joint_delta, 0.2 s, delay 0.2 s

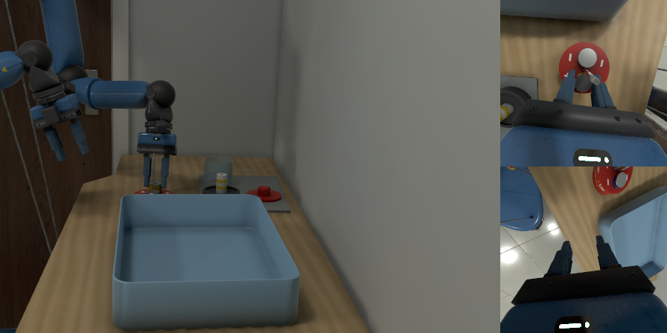R joints -20 -21 135 0 -94 93, 349 -117 183, 32 12 -94, 90 27 34, 46. L joints -13 3 94 17 -86 123, 471 59 80, 11 -32 -94, -95 -33 1, 32. Torso joints 785. Base. Camera 1175 -1358 561, -30 92 -26, 95 32 5

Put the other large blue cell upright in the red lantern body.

L500500485500515495514 B500500500
